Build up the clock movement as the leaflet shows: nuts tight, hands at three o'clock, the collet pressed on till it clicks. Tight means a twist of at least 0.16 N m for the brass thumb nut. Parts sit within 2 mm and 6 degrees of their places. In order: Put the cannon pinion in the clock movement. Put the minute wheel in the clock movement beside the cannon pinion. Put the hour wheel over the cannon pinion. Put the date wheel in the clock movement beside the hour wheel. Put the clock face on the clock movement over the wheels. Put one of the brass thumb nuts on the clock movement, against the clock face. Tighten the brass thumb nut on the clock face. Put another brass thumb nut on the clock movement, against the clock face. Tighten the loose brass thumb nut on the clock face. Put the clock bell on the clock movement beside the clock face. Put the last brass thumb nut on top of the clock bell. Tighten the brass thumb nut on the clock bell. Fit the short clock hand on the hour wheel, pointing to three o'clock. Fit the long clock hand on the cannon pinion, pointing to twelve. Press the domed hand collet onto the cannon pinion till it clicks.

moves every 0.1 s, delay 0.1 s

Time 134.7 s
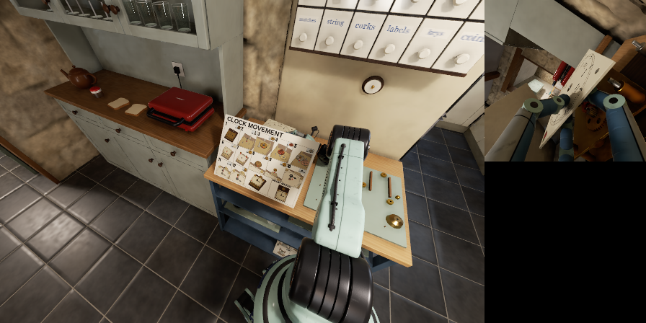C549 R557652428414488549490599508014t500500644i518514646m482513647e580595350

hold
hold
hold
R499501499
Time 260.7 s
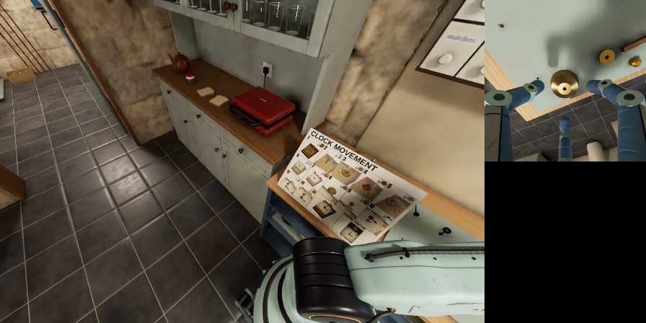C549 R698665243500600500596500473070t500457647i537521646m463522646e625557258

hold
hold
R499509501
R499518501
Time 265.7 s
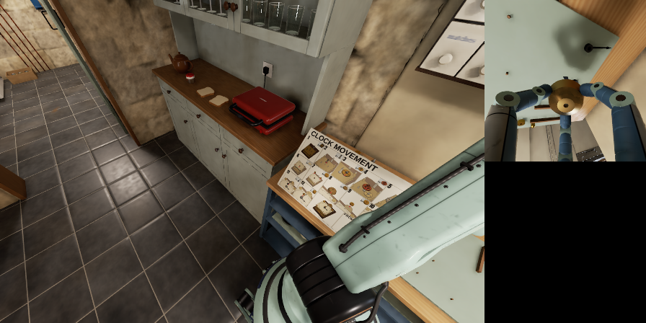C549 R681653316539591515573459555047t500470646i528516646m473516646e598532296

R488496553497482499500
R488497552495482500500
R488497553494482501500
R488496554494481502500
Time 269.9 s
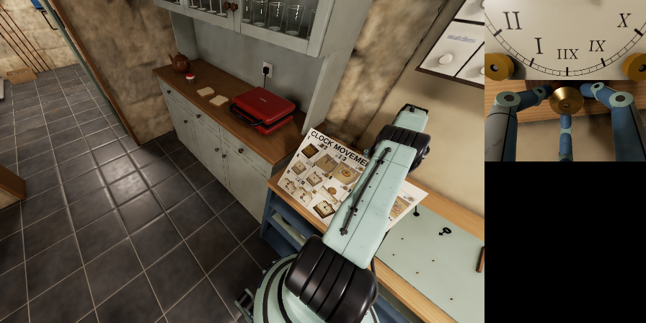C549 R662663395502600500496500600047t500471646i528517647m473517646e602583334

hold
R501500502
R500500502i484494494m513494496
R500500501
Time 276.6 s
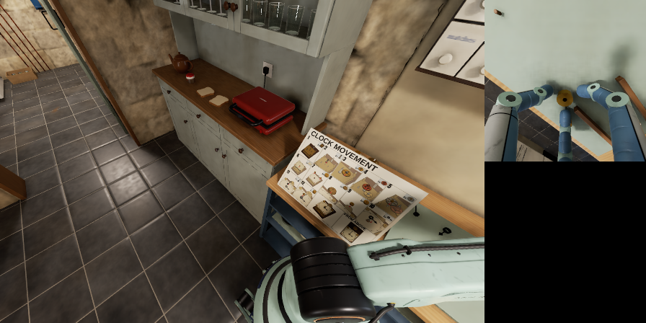C549 R711676261500600500551500586039t500473646i523513647m476514646e633577266

Rt500501500i498499500m501499500
Ri504503502m497502502
Rt500493503i509505504
Rt500497501i505503501
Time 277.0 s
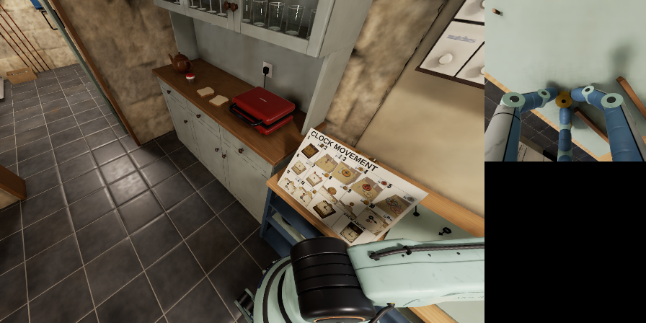C549 R711676261500600500551500586031t500476646i519511646m479512646e633577266

R500500499
R501500498
hold
hold
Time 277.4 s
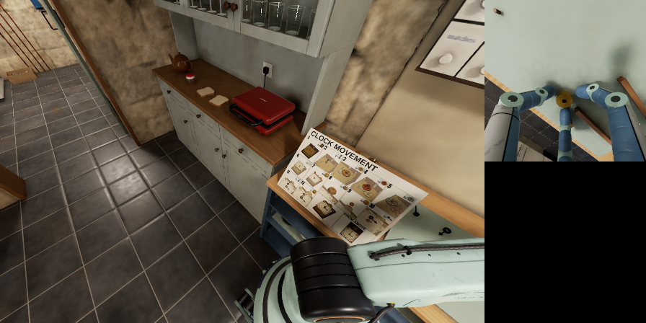C549 R712676261500600500551500586036t500474647i523513646m478513647e633577266

hold
Rt500505500i496498500m504497500
hold
Rt500505500m505497500
Rt500505500i496498500m505498500
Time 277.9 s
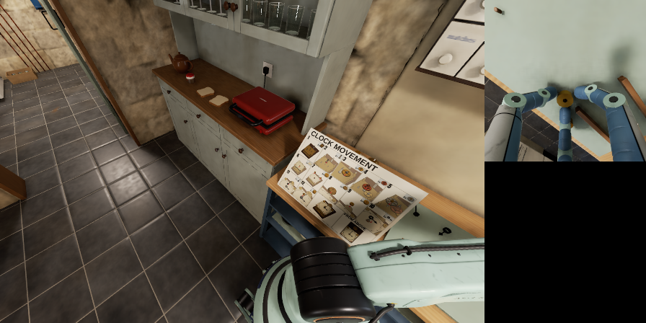C549 R712676261500600500551500586028t500479646i520511646m481511647e633577266

Rt500505500i496498500m505498500
Rt500505500i496498500m505497500
Rt500500499i496498500m502498500
Rt500503498i496498498m504497497
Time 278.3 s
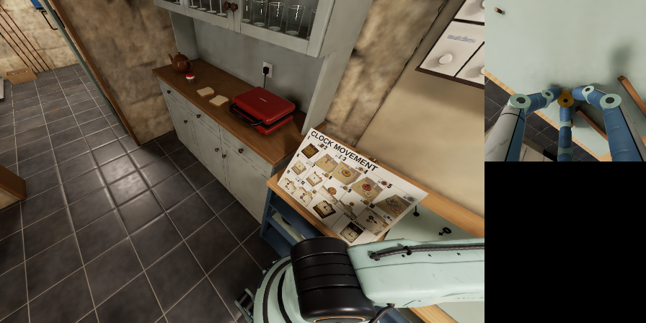C549 R712676261500600500551500586021t500482647i517510647m484509648e633577266

Rt500508496i491494495m510494494
Rt500513495i486492492m515492491
Rm515492492
Ri487492493
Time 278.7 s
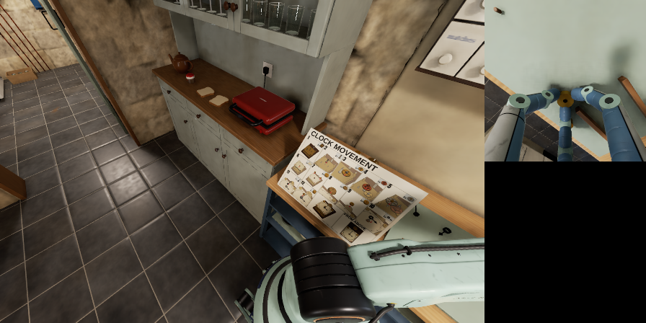C549 R712676261500600500551500586019t500483646i516509646m486509646e633577266

hold
hold
R500493500m513491493
R500485500
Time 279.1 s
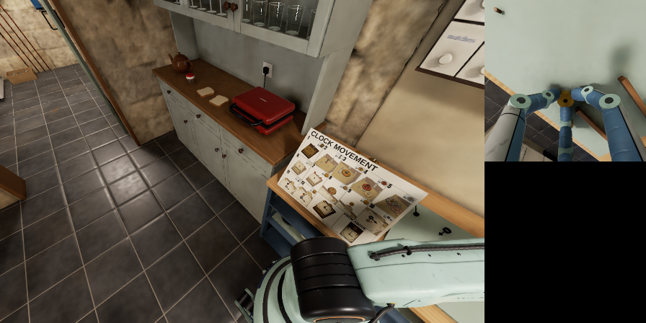C549 R712675261500600500551500586019t500483646i516509646m486509646e633576266

R500478500
R500476500
R500485500
hold
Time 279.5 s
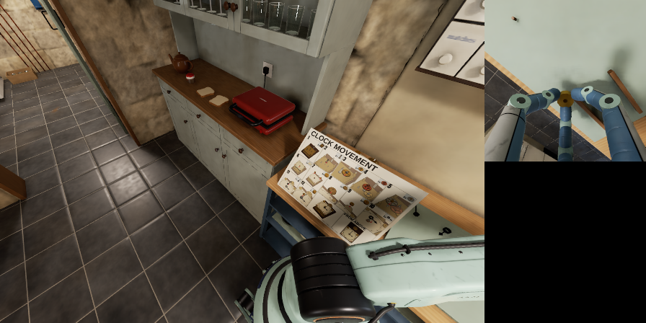C549 R712666261500600500551500586019t500483646i516509646m486509646e631571266

hold
R500500500
hold
R497498507500496498500m512490492
R492495520501489493500
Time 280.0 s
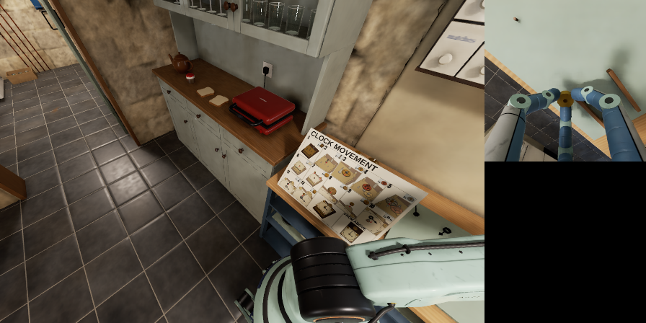C549 R712666261500600500550500586019t500483646i516509646m486509646e631570267

R487490533502482489500
R482487544501476487500
R480487548499473486500
R479488549498472486500
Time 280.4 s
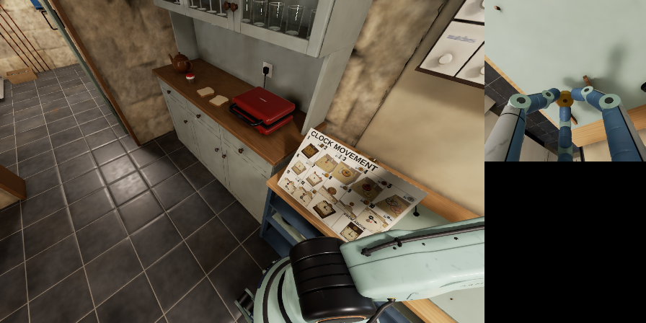C549 R706662277516599504522493597019t500483647i516509646m486508646e621551277

R480489550498472487500
R481490549497473488500
R480490550496473488500
R480491549495474490500
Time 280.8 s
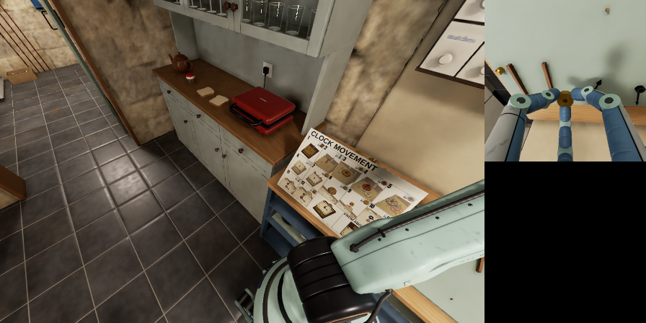C549 R698657300533594510478498598019t500483647i516509646m486508646e610540288

R481493549494474491500
R482494550493473492500
R481495551493473494500
R481496551493474496500
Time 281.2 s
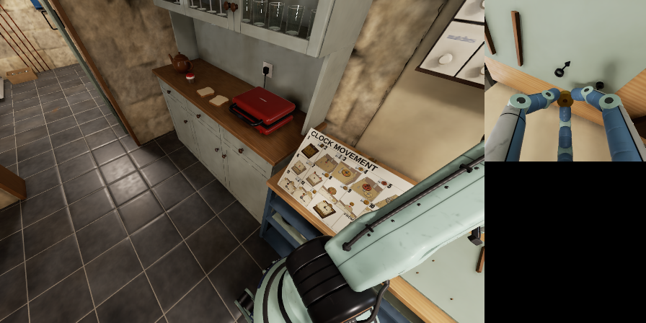C549 R689654322541590516442512580019t500483647i516509646m486508646e602537298

R482497550492473497500t500512494m512491494
R482497550492473498500
R482497550492474499500
R482497551490473500500
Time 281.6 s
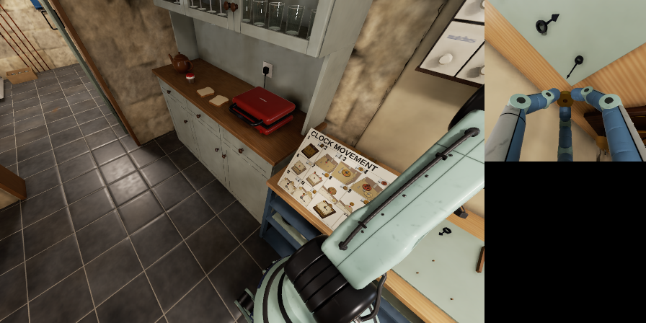C549 R681653345537591520416524548019t500483646i515509646m485509646e597538308

R482497552489473502500
R482497552488473504500
R482497552488472506500
R483498551487473509500i488491493m513490492
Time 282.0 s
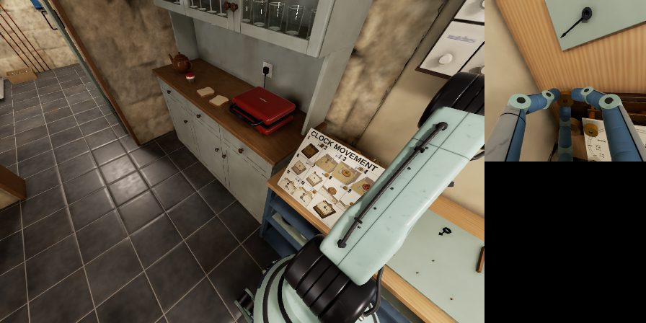C549 R672651367526595516403525505019t500483646i515509646m485509647e595546318

R484498549487474510500
R486499545490476510500
R487500541492478510500
R490505532494482508500
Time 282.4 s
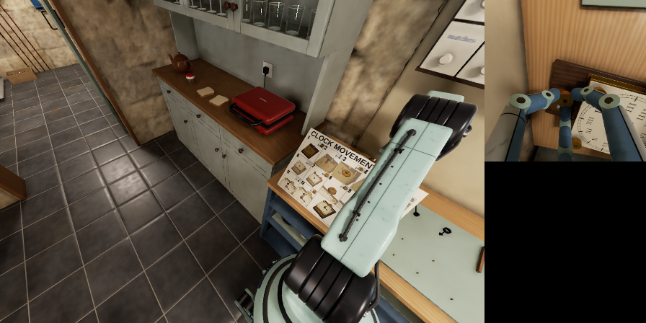C549 R665651388507600504407508464019t500483646i515509646m485508646e600568330

R493511520497488506500
R497508510499494503500
R499503503
R500500500
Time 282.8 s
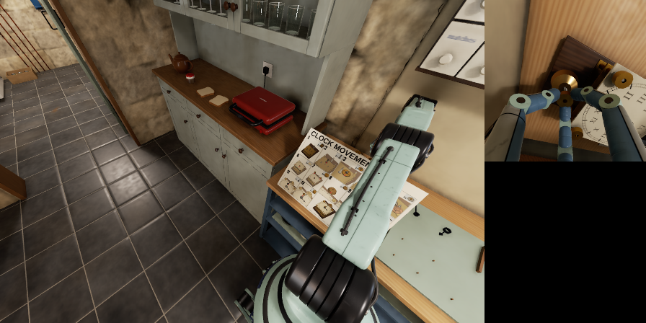C549 R662654396500600500413500450019t500483646i515509646m485508646e602582334

hold
R501501500
R501503499500501500500
R500505498
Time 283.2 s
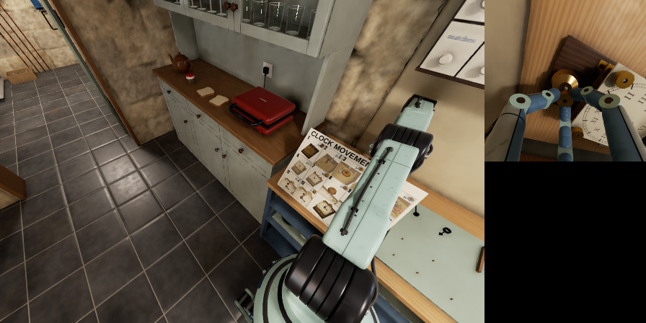C549 R662654396500600500413500450019t500483646i515509646m485508646e602582333

R500506499
R500507500
R500506500501500500500
R500504500
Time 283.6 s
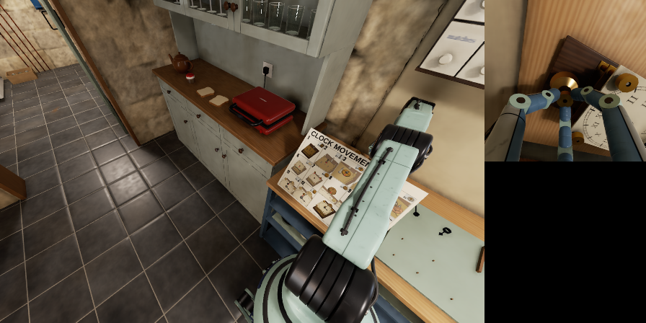C549 R662657395500600500413500451019t500483646i515509646m485508646e602581333

hold
hold
hold
R501502500499500501500
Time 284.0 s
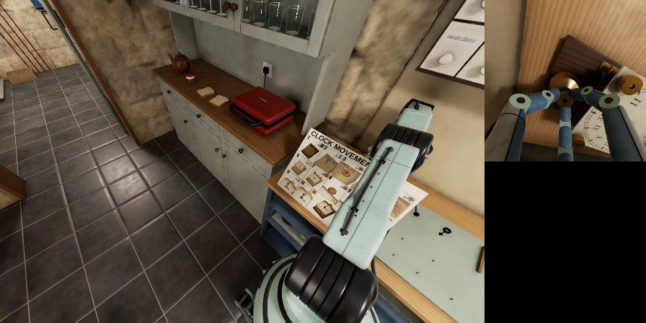C549 R662658395500600501413500451018t500483646i515509646m485508646e602581333

R501504500498501502500
R501504500499506501500
R500503500499514500500
R500501500499530500500
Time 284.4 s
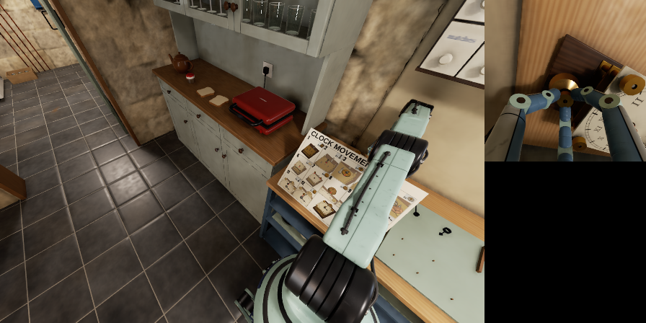C549 R662659395498600499410498457018t500484646i515509646m485509646e603587334

R501501500499545500500
R501501499499552499500
R500500499498553499500
R500501500498552500500
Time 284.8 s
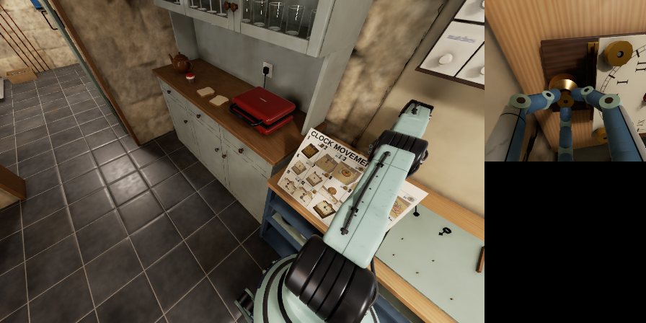C549 R662659395498600499403498523018t500484646i515509646m485509646e603586334

R501501500498553500500
R500500499498553499500
R500501499499553499500i487493493m512488493
R500501499499553499500
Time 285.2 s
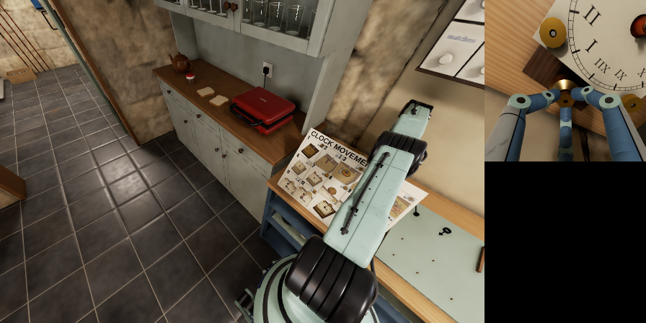C549 R662659395498600499450500587018t500484646i516509646m486509646e603585334

R500500500498552500500
R500500500498554500500
R500500500499553499500
R500500499499553499500
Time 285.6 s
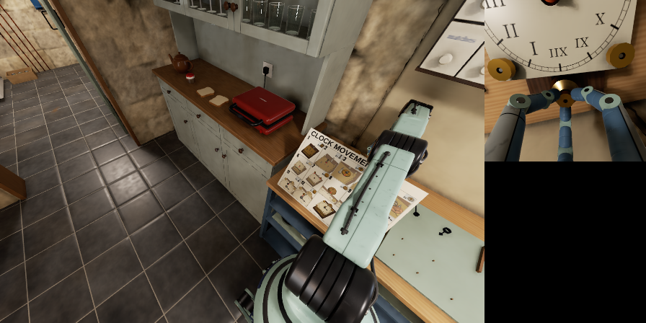C549 R662659395498600499529501596018t500483646i516509646m485509646e603585334

R500500499499552500500
R500500500498553500500
R500500500498553500500
R500499500499553499500
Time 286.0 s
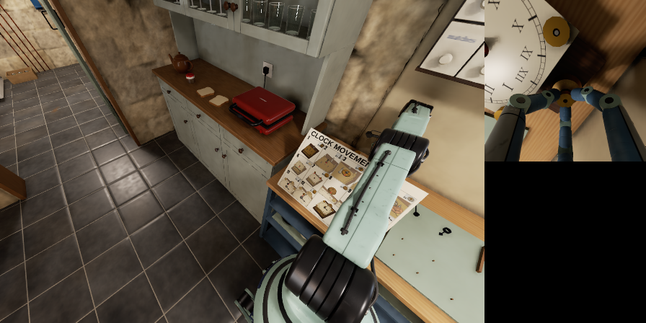C549 R662659395498600499589502546018t500483646i515509646m485509646e603587334

R500499500499553499500
R500499500498553500500
R500499500499549500500
R500499500499530499500
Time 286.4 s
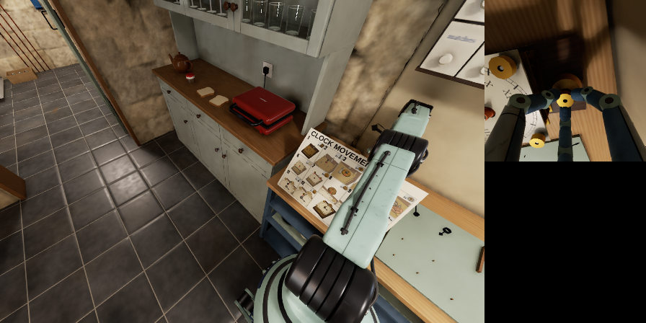C549 R662659395498600499595502468018t500483646i515509645m485509646e603587334

hold
R500499500500502500500
hold
hold
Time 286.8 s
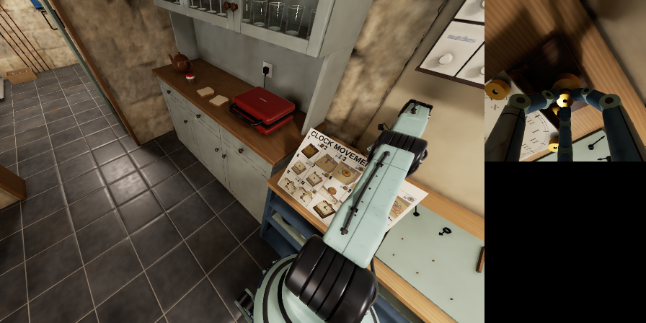C549 R662659395498600499587501451019t500483646i515509645m485508647e603587334

Rt500509496i491495496m510491494
Rt500503499i497498499m503497499
Rt500499500i501501500m499501500
Rt500497500i503502500m497502500
Rt500496500i504502500m496502500
hold
Rt500497500i501501500m497501500
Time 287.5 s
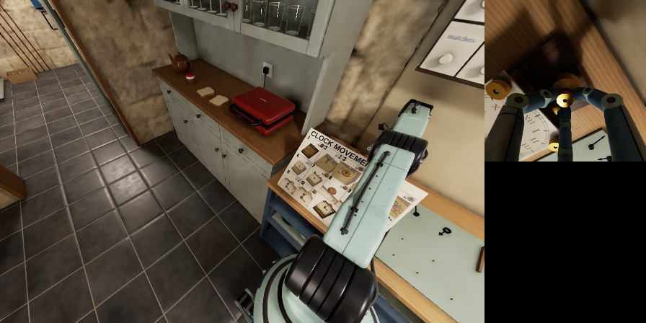C549 R662659395498600499587501451027t500479647i519511646m482511647e603586334

Ri501500501
R500501500500498500500
R500500500500493500500
R500498500501485500500
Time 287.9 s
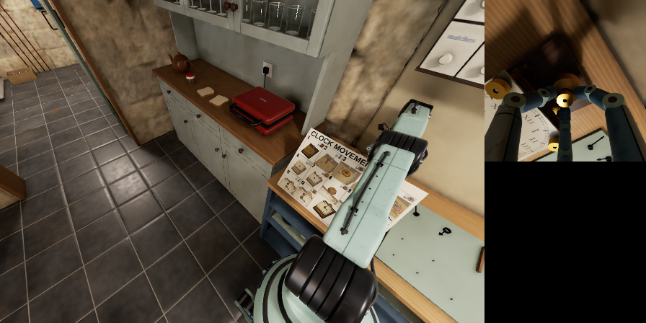C549 R662659395498600499589501455030t500477647i520511647m480511647e603587334

R500496499501469501500i500501500
R500496499501453501500
R501496500501447501500
R500496501502446500500
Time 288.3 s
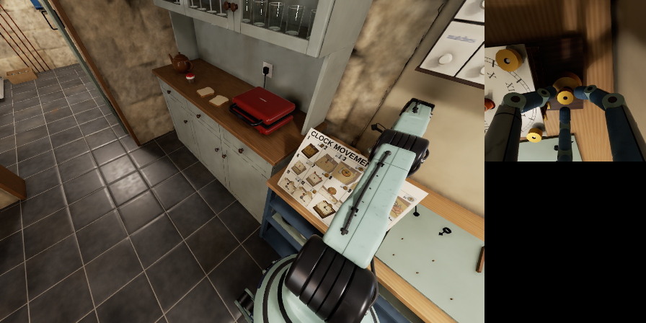C549 R662657395498600499599502515031t500477647i520512647m479511647e603587334

R500496500502445500500
R500495500501445501500
R500497500501447501500
R500500500502446501500
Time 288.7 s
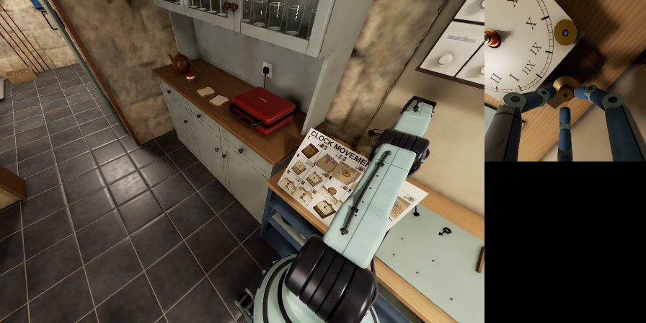C549 R662656395498600499555502583031t500477647i520512647m479511647e603585334

R500500500501447501500
R500500500501446500500
R499500500502445500500
R499500500502446501500
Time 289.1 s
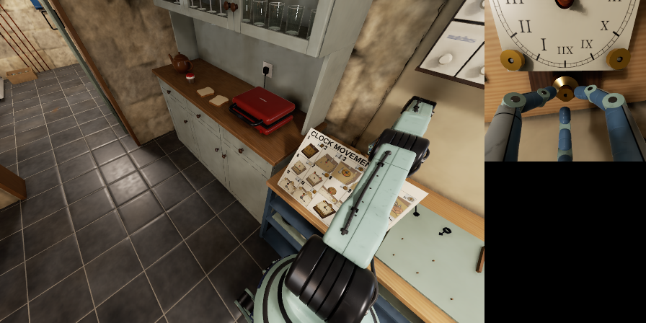C549 R662656395498600499476500597031t500477647i520512647m479511647e603584333

R500500500501447501500
R501501500501447500500
R500502500501447500500
R500504500501446501500
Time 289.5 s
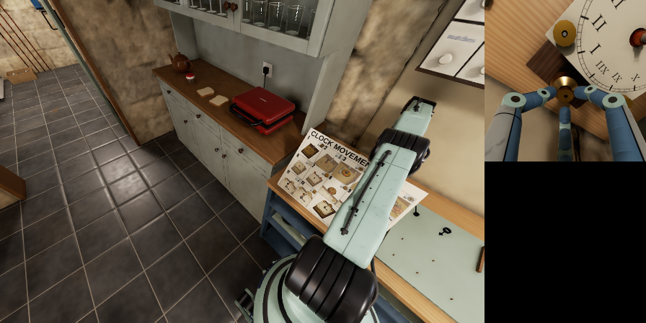C549 R662656395498600499413499549031t500477647i520512647m479511647e603585334

R500505500502446501500
R500505500502446501500
R500504500502446500500
R500505500501451500500
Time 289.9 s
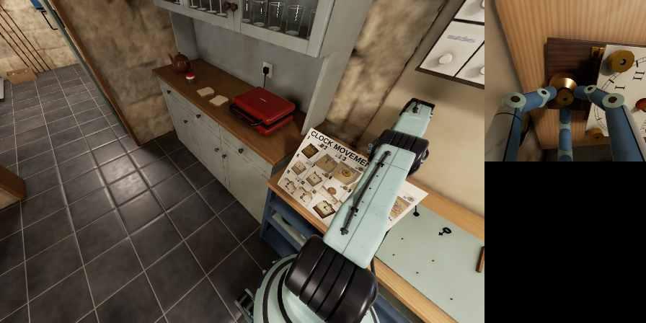C549 R662658395498600499405498469031t500477647i520512647m479511647e603586334

R500503500501469500500
R500501500500489500500
hold
hold
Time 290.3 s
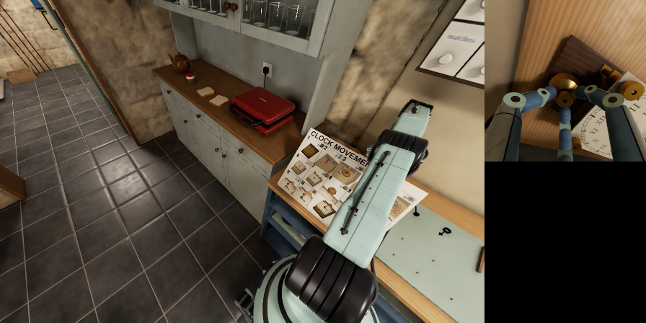C549 R662659395498600499417498444031t500477647i520512647m479511647e603586334

Rt500505500i495497500m505497500
hold
Rt500505500i495497500m505497500
Rt500505500i495497500m506497500
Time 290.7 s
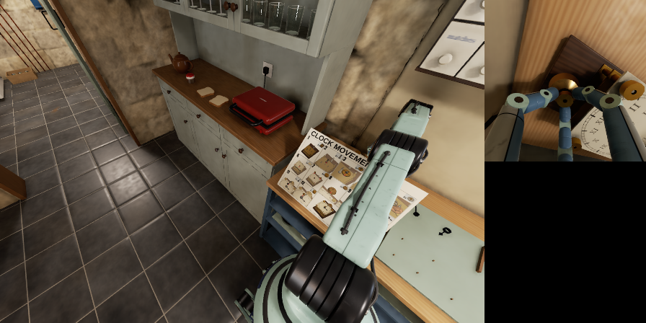C549 R662659395498600499417498444022t500481647i516510647m483509647e603586334

Rt500500499i495497499m501500499
R500500500500504501500t500504498i495497497m506497497
R500501500500523500500t500510495i488493493m513493492
R500500501499544499500t500512495i486492492m516491492
